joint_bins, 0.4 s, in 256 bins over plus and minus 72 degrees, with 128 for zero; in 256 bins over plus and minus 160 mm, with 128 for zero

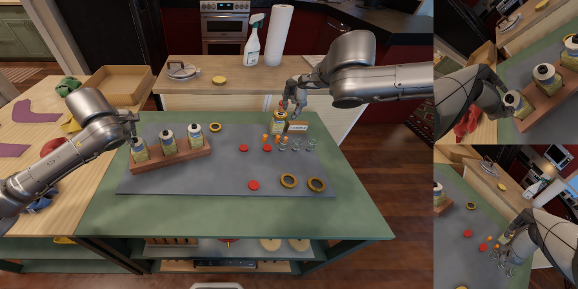R joints 96 79 -96 127 62 -54 71, 625 -237 255, 0 0 -100, 98 20 0, 22, tips 14 24 134, 17 77 135, 7 47 80, -11 43 71. L joints 32 53 -29 130 33 -99 64, 595 297 158, 1 1 -100, -98 -19 -2, 22, tips 14 -24 134, 16 -77 136, 6 -47 79, -11 -43 70. Torso joints 681. Base. Head 0 46. Camera 136 0 600, 69 0 -72, 0 -100 0

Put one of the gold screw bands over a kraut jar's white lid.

128 128 128 128 128 128 128 54 128 128 128 128 128 128 128 128 128 128 128 128 133 129 132 130 135 122 128 52 128 128 128 128 128 128 128 128 128 128 128 129 128 128 128 128 128 128
